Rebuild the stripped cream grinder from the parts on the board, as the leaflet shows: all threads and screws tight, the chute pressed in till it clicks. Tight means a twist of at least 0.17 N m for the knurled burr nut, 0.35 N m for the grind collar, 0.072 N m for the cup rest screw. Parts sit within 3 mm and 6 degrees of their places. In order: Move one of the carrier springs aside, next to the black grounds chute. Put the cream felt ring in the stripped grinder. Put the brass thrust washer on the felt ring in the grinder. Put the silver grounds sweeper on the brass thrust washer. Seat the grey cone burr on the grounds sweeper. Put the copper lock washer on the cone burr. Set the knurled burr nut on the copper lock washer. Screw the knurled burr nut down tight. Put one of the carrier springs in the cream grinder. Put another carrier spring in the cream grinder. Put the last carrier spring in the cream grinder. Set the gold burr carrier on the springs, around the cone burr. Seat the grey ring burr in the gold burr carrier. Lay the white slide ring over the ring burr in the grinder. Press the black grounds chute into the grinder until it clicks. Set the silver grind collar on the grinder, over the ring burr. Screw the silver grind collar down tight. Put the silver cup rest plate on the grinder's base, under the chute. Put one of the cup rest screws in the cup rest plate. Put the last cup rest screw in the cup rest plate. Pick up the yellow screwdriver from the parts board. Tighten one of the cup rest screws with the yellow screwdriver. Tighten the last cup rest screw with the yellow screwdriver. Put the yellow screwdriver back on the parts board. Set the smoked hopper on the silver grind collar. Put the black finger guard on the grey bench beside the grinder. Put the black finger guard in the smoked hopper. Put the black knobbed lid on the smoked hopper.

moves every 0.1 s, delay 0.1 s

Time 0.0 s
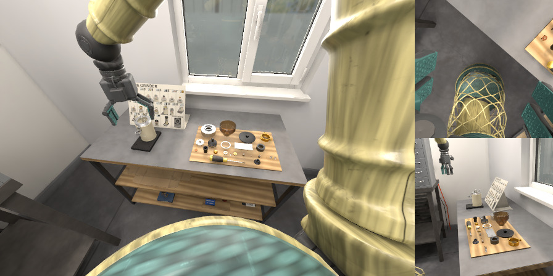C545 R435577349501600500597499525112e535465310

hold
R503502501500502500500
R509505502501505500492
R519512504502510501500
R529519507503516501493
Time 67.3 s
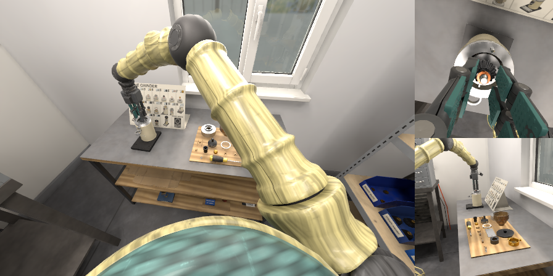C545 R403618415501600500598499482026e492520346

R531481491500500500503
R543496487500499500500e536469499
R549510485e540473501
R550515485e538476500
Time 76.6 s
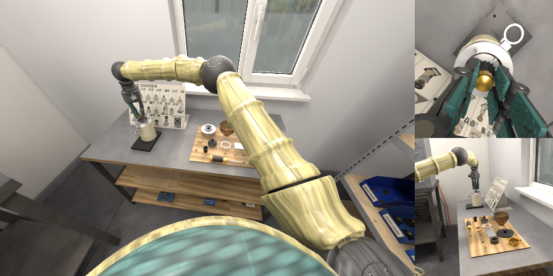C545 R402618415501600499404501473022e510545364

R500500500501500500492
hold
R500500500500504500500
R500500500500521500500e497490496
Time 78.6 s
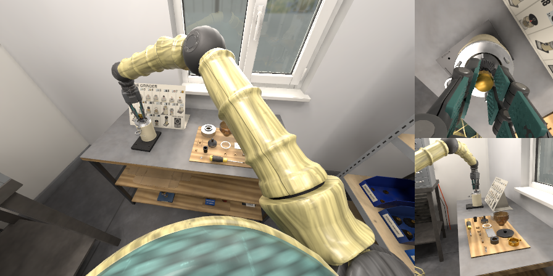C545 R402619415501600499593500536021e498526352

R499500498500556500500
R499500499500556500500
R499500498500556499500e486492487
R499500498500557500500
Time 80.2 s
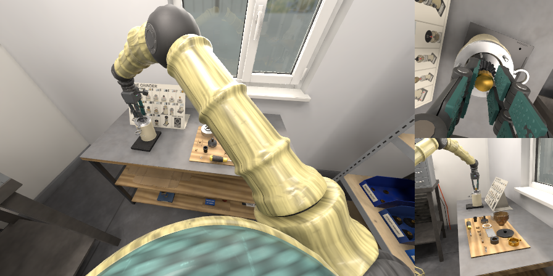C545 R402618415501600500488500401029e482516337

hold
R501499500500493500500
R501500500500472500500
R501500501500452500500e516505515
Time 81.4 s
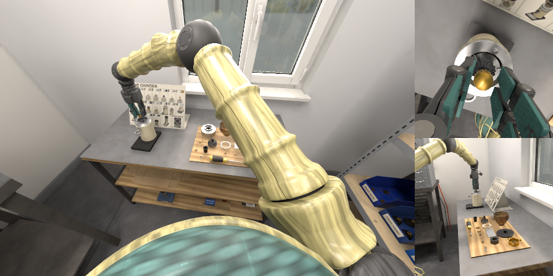C545 R403618415501600499600499507032e496523349

R500500500500445500500
R500501500500446500500
R499500499500446500500e510512510
R499500499500446500500e512517513
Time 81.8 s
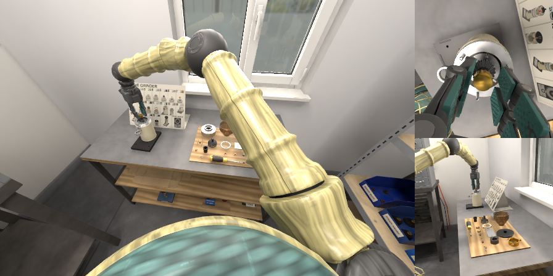C545 R403618415501600499562500578032e500528354

R500500500500447500500
R501500500500447500500e509514510
R500500499500447500500
R500500500500447500500
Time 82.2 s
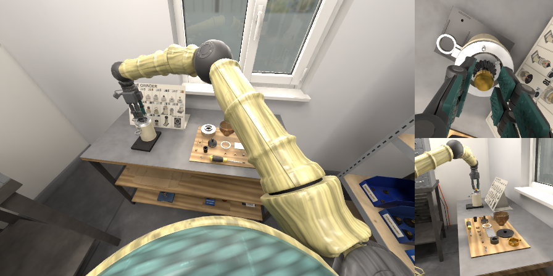C545 R403618415501600500486500599032e505534359

R500500500500446500500e506512507
R500500499499446500500
R500501499499447500500
R499500500500447500500e504511505
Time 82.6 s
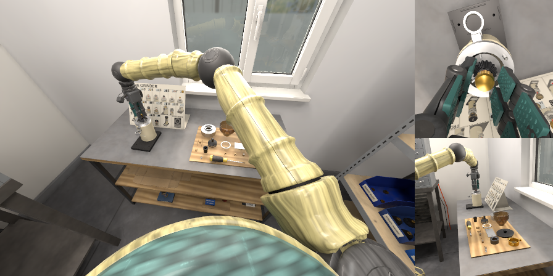C545 R403619415501600499419501558031e508539362

R500499500500448500500
R500500500500449500500
R500500500500449500500e504510504
R500500499500454500500
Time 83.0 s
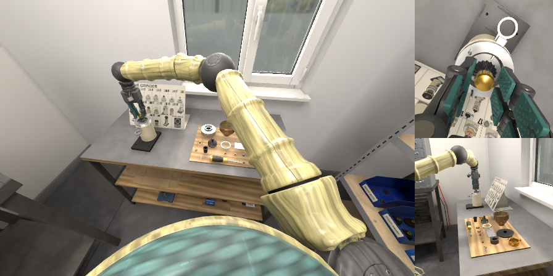C545 R402618415501600500403501474031e509544364

R500500499500473500500
R500500500500491500500
hold
hold
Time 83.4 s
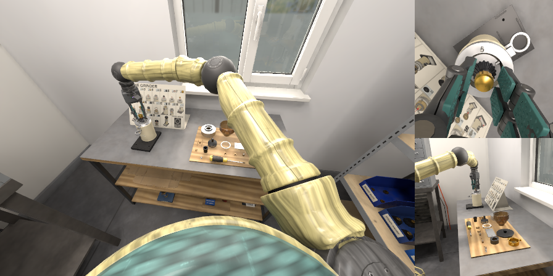C545 R402619415501600500413501451032e510545364

R500500500500500500482
hold
hold
hold
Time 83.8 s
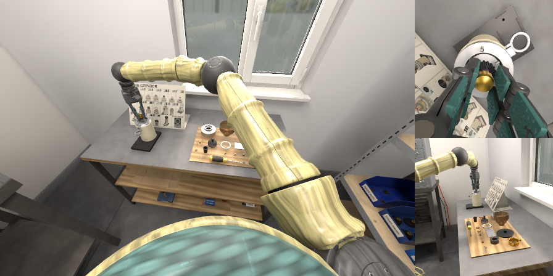C545 R402619415501600500413501451022e510545364

R500499500500505500500
R500499500500524500500
R500499500500542500500
R500499500500551500500
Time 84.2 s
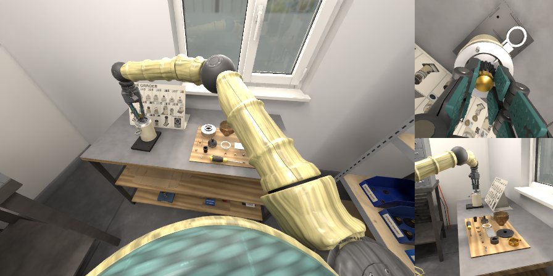C545 R402619415501600499401501483021e509543363

R500499500500553500500
R500499500501553500500e496489495
R500499500501553500500
R500499500500554500500
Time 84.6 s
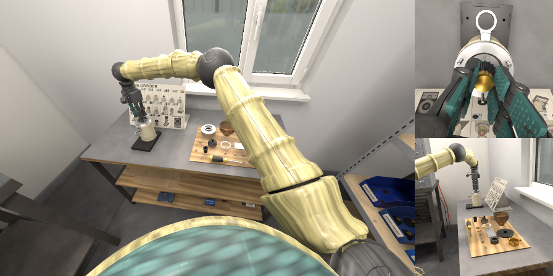C545 R402619415501600499414501551021e508539362

R500499500500554500500e494488493
R500499500501553499500
R500499500500553499500e493490493
R500499500500553500500
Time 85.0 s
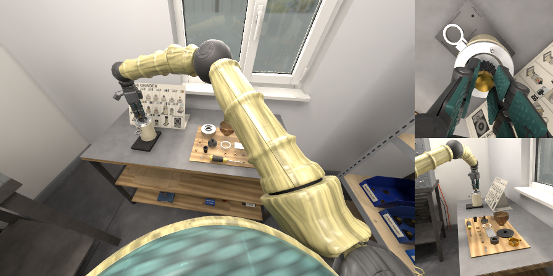C545 R402618415501600499477501597021e505534359

R501499500500554500500
R501499500500554499500e491489491
R500499499500553499500
R500499499500554499500
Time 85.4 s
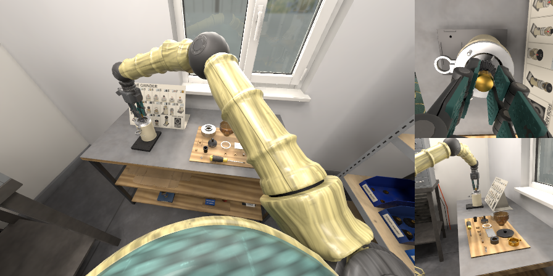C545 R403619415500600499554500584021e502529355

R500499499500555499500e489489489
R500499499500555499500
R501499499500556499500
R501499499500556499500e488490488
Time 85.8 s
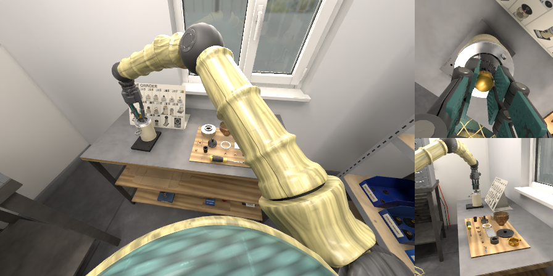C545 R402619415500600499599500517021e497524351

R500499499500556499500
R500499499500556499500
R500499499500556499500e486492486
R500499499500556499500
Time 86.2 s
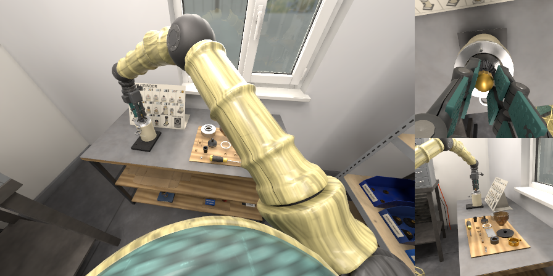C545 R403619416500600499578499437021e491520345

R500499499500556499500
R500499499500558499500e483494484
R500499499500551499500
R500499500500529499500
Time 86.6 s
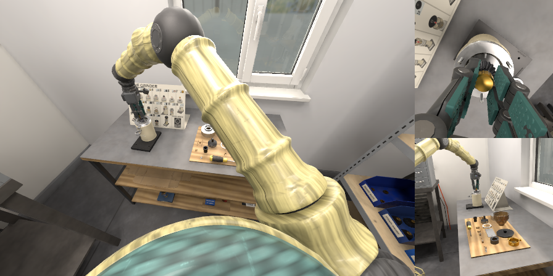C545 R403619416501600499504499400021e485517339

hold
hold
R500499500500500500510
hold
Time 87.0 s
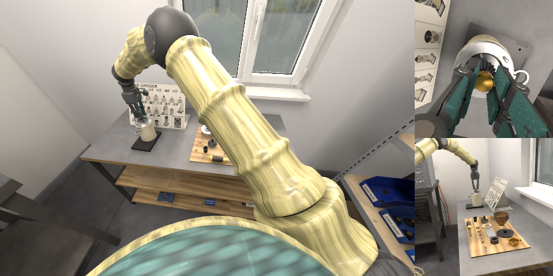C545 R403619416501600499488499401021e482517337

hold
hold
R500500500500499500500
R500500500500482500500
R500500499500458500500e514503512
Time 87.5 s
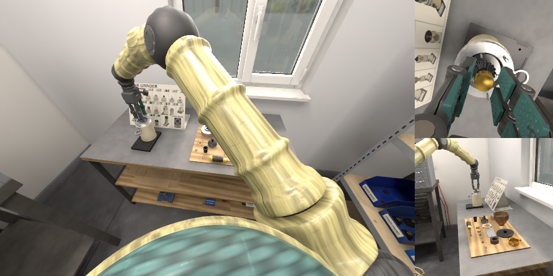C545 R403619416501600499488499401032e482517337

R500500500500446500500
R501500501500444500500
R500500499499444500500e517508515
R500500499499443500500
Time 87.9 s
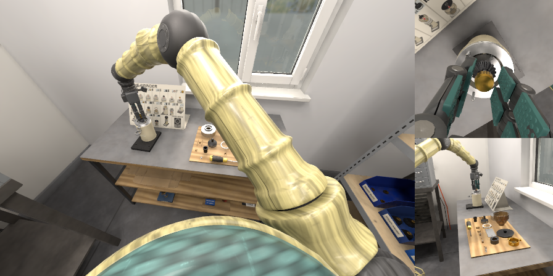C545 R403619416501600500565499424032e490520344

R500500500500444501500
R500500500500444501500e515509514
R500499499500444500500
R500500500500445500500
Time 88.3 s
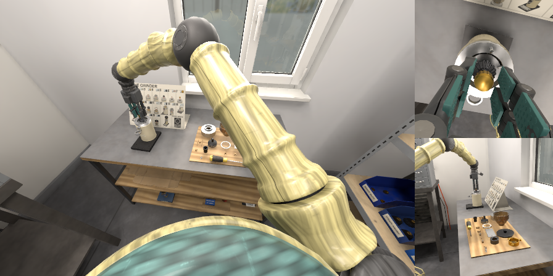C545 R403618415501600500600499499032e496523350

R500500500500445500500e512512513
R500500500500445500500
R500501500500446500500
R500500500500446500500e509512510
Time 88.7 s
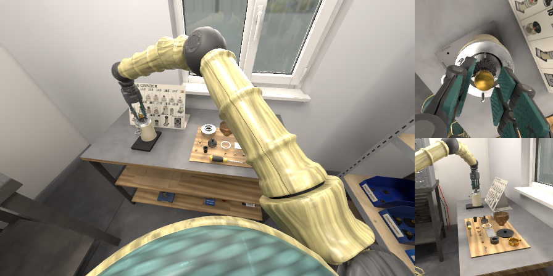C545 R403619415501600500575500566032e500527354

R500500499500446500500e512518514
R500500500500447500500
R500501500500447500500e508514509
R500499499500447500500
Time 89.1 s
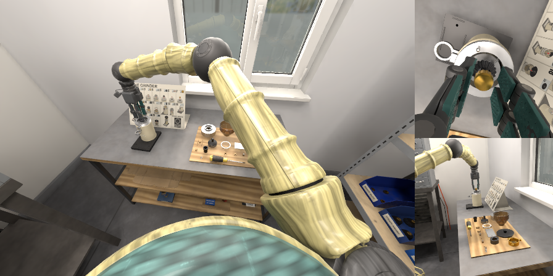C545 R402619415501600499504501600032e504533358

R500500499500447500500
R500500500500447500500e505511506
R500500500500446500500
R500501499500447500500e505513507
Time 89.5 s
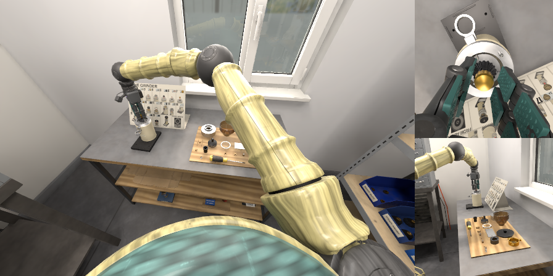C545 R402619415501600500431501572032e507538361

R500500499500448500500
R500500500500449500500
R499500500500449500500e503511504
R499500499500449500500
